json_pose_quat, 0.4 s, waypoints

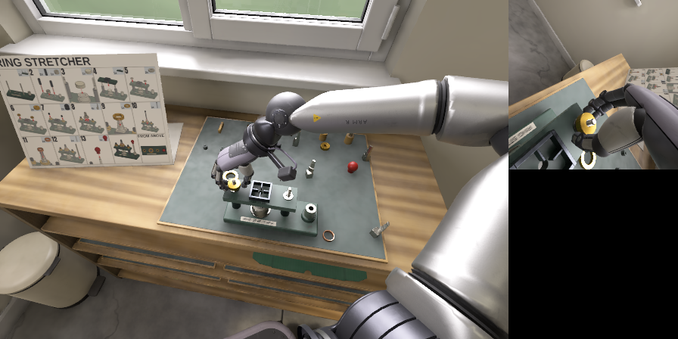R 417 -90 926, 0 0 -100, 32 95 0, 27, tips 13 19 104, 20 58 106, 5 59 105, -8 36 46. Base. Head -20 51. Camera 122 -28 1349, 59 -21 -78, -34 -94 0
{"arm": {"position": [0.417, -0.090, 0.926], "rotation": [0.001, -0.164, -0.987, -0.001], "gripper": 0.027, "thumb": [0.013, 0.019, 0.104], "index": [0.020, 0.058, 0.106], "middle": [0.005, 0.059, 0.105], "ring": [-0.008, 0.036, 0.046]}, "base": [0.000, 0.000, 0.000], "head": [-0.351, 0.895]}

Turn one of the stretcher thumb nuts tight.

{"arm": {"position": [0.417, -0.089, 0.927], "rotation": [0.000, 0.248, -0.969, 0.002], "gripper": 0.031, "thumb": [0.013, 0.017, 0.104], "index": [0.020, 0.061, 0.106], "middle": [0.005, 0.061, 0.105], "ring": [-0.008, 0.035, 0.052]}}
